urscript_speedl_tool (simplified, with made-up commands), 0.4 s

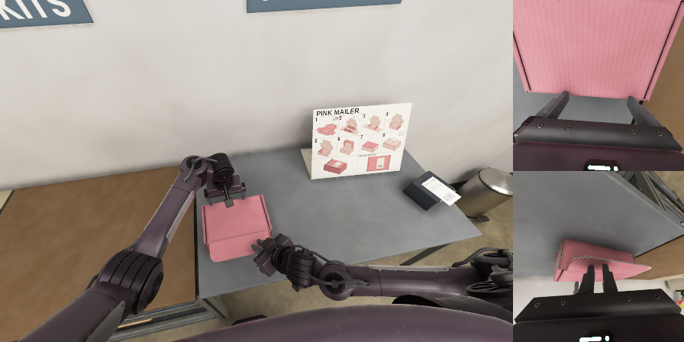R 4 682 251, -50 69 52, -72 0 -70, 14. L -110 683 426, -2 99 10, -98 0 -21, 110. Base. Head -12 50. Camera 772, 0 77 63, 100 0 0

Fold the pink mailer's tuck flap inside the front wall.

right: speedl(in_tool([0.033, -0.010, 0.041, -0.01, 0.00, -0.01]), a=5)
right: rq_move(222)
left: speedl(in_tool([0.000, 0.002, 0.002, 0.00, 0.00, -0.02]), a=5)
left: rq_move(0)
set_base([0.000, 0.000, 0.000])
set_head([0.00, 0.00])
